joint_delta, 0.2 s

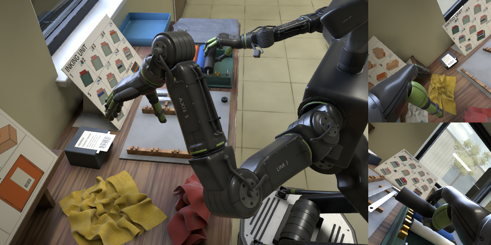R joints 78 65 -83 125 13 -37 72, 536 -160 125, 60 24 -76, 68 34 65, 34, tips 15 22 124, 24 71 125, 6 71 125, -10 42 56, -22 42 51. L joints 126 75 -75 97 83 -107 31, 401 447 330, 1 0 -100, -97 -25 -1, 96, tips 15 12 123, 21 -106 124, 4 -106 125, -13 -107 122, -28 -104 102. Torso joints 285. Base. Camera -21 868 829, 42 -61 -67, -84 -53 -5

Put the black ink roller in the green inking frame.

R490580494476488608500485t501522495i499491497m500490496r500499500l501500500 L501499500499500499500500 T499 B500500500
